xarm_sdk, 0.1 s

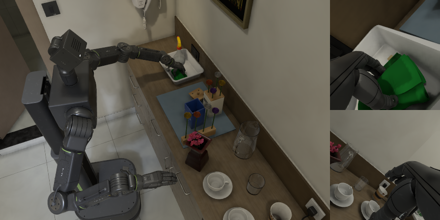R 389 -428 295, 53 5 -85, 84 8 53, 81, tips 13 -10 103, 18 89 104, 3 90 105, -11 90 102, -24 88 86. L 629 478 22, 5 1 -100, -99 -9 -5, 32, tips 12 -13 104, 17 -57 105, 4 -57 105, -10 -57 102, -23 -59 92. Base. Camera 347 -972 1394, 7 64 -76, 99 -16 -4
right.set_servo_cartesian([388.7, -428.2, 294.8, 147.9, -0.1, 95.3])
right.set_gripper_position(850)
right.move_thumb(12.5, -10.4, 103.3)
right.move_index(17.7, 89.0, 104.3)
right.move_middle(3.3, 89.6, 105.3)
right.move_ring(-10.6, 89.9, 102.2)
right.move_little(-23.6, 87.9, 85.7)
left.set_servo_cartesian([629.0, 477.8, 22.4, -177.2, 0.1, -84.8])
left.set_gripper_position(333)
left.move_thumb(11.9, -13.0, 104.1)
left.move_index(17.2, -57.1, 105.2)
left.move_middle(3.7, -57.2, 105.5)
left.move_ring(-10.4, -56.8, 102.2)
left.move_little(-23.2, -58.7, 91.6)
base.move(0.0, 0.0, 0.0)

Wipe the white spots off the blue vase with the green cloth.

right.set_servo_cartesian([389.1, -427.9, 294.9, 147.9, -0.1, 95.3])
left.set_servo_cartesian([629.0, 477.6, 20.0, -177.1, 0.0, -84.8])
left.set_gripper_position(147)
left.move_thumb(13.0, -17.4, 104.1)
left.move_index(17.2, -52.7, 105.2)
left.move_middle(3.7, -51.7, 105.5)
left.move_ring(-10.4, -51.8, 102.3)
left.move_little(-23.2, -53.8, 91.6)
base.move(0.0, -0.2, 0.0)
